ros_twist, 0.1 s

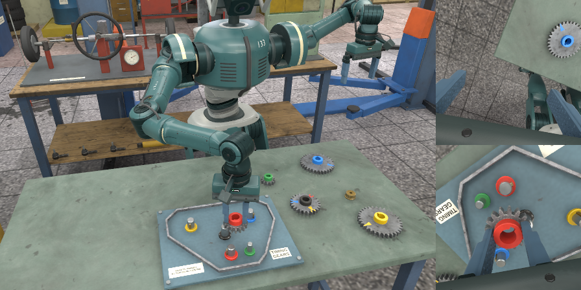R 576 -237 948, -1 0 -100, -47 -88 0, 35. L 279 361 1128, 0 0 -100, 0 -100 0, 110. Base. Camera 1184 -526 1572, -79 32 -52, 38 93 -1

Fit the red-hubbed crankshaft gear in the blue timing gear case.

right_twist: {linear: {x: 0.097, y: -0.084, z: -0.043}, angular: {x: -0.02, y: -0.10, z: -1.60}}
right_gripper: {position: 0.000}
left_twist: {linear: {x: 0.000, y: 0.000, z: 0.000}, angular: {x: 0.00, y: 0.00, z: 0.00}}
left_gripper: {position: 0.110}
cmd_vel: {linear: {x: 0.000, y: 0.000}, angular: {z: 0.00}}
